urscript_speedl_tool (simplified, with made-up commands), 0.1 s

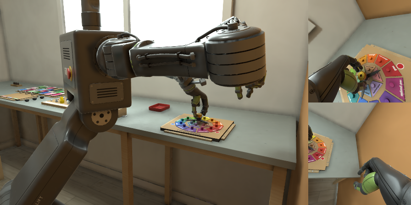R 297 151 740, 1 100 0, 87 -1 50, 13, tips 15 27 124, 15 67 125, 7 44 74, -10 40 66, -22 39 60. L 213 306 1048, 1 100 -1, -78 0 -63, 38, tips 15 -20 124, 24 -73 126, 6 -73 125, -10 -41 66, -21 -39 59. Base. Camera 372, 0 23 97, 100 0 0

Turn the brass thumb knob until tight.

right: speedl(in_tool([0.000, 0.000, 0.000, 0.00, 0.00, 0.00]), a=5)
right: rq_move(221)
right: set_thumb([0.000, 0.000, 0.000])
right: set_index([0.000, 0.000, 0.000])
right: set_middle([0.000, 0.000, 0.000])
right: set_ring([0.000, 0.000, 0.000])
right: set_little([0.000, 0.000, 0.000])
left: speedl(in_tool([-0.002, 0.003, 0.001, -0.01, 0.02, -1.83]), a=5)
left: rq_move(153)
left: set_thumb([0.000, 0.000, 0.000])
left: set_index([0.000, 0.000, 0.000])
left: set_middle([0.000, 0.000, 0.000])
left: set_ring([0.000, 0.000, 0.000])
left: set_little([0.000, 0.000, 0.000])
set_base([0.000, 0.000, 0.00])
